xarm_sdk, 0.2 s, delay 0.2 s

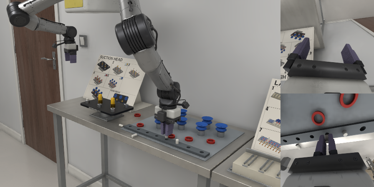R 148 -403 47, 0 0 -100, 30 -95 0, 11. L 24 475 231, 0 0 -100, 0 100 0, 94. Base. Camera -477 -1253 489, 49 83 -26, 86 -50 1
right.set_servo_cartesian([148.4, -403.4, 46.7, -179.9, 0.1, 17.3])
right.set_gripper_position(95)
left.set_servo_cartesian([24.4, 474.5, 231.2, -180.0, 0.0, -180.0])
left.set_gripper_position(850)
base.move(0.0, 0.0, 0.0)

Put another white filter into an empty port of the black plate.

right.set_servo_cartesian([143.0, -354.6, 80.0, -179.9, 0.0, 17.3])
right.set_gripper_position(4)
left.set_servo_cartesian([24.4, 474.6, 231.3, -180.0, 0.0, -180.0])
base.move(0.0, 0.1, 0.0)
